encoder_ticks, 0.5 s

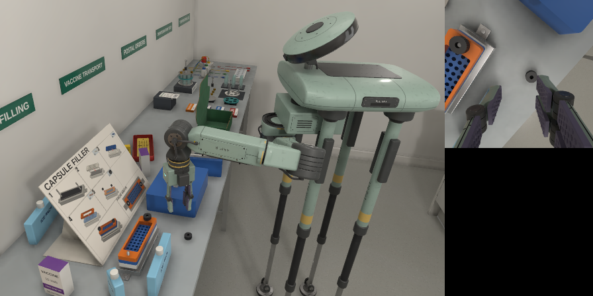R joints -93 110 78 107 67 94 52, 594 265 140, 0 0 -100, -93 -36 0, 42. Torso joints 615. Base. Camera 585 1128 820, -12 -87 -48, -99 10 6
987,3301,2941,3267,2815,3123,2643,42,615,0,0,2048

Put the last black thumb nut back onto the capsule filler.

926,3278,2960,3337,2838,3092,2044,42,615,0,0,2048
